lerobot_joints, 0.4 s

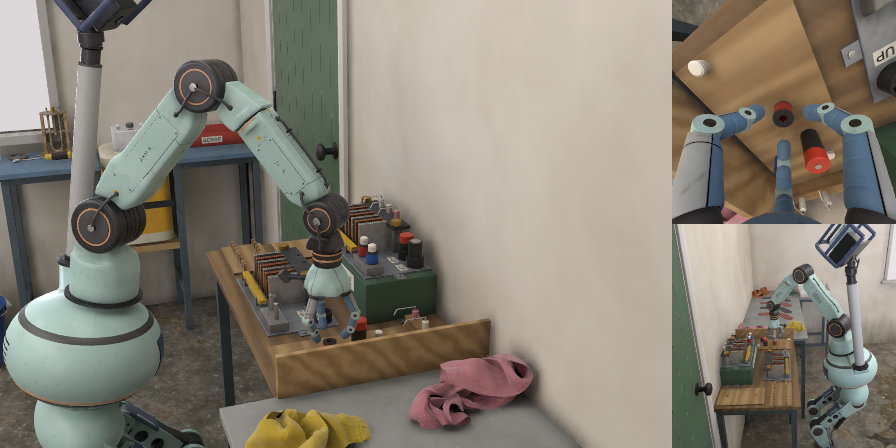R joints 36 25 107 9 41 -72, 360 -281 53, 0 0 -100, 88 48 0, 51, tips 0 -33 147, 29 17 146, -29 17 147. Torso joints 214. Base. Camera -87 -1645 782, 31 89 -33, 94 -33 -1
{"j1.pos": 36.4, "j2.pos": 24.7, "j3.pos": 107.1, "j4.pos": 9.2, "j5.pos": 40.7, "j6.pos": -71.9, "grip.pos": 36, "thumb_x.pos": 0.0, "thumb_y.pos": -33.5, "thumb_z.pos": 146.6, "index_x.pos": 29.0, "index_y.pos": 16.7, "index_z.pos": 146.5, "middle_x.pos": -28.9, "middle_y.pos": 16.5, "middle_z.pos": 146.6, "t1.pos": 214.0, "forward.pos": 0.0, "left.pos": 0.0, "turn_left.pos": 0.0}

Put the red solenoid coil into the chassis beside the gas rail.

{"j1.pos": 36.3, "j2.pos": 25.3, "j3.pos": 107.1, "j4.pos": 9.4, "j5.pos": 40.1, "j6.pos": -72.2, "grip.pos": 36, "thumb_x.pos": 0.0, "thumb_y.pos": -33.5, "thumb_z.pos": 146.6, "index_x.pos": 29.5, "index_y.pos": 16.9, "index_z.pos": 146.4, "middle_x.pos": -28.8, "middle_y.pos": 16.3, "middle_z.pos": 146.6, "t1.pos": 214.0, "forward.pos": 0.0, "left.pos": 0.0, "turn_left.pos": 0.0}
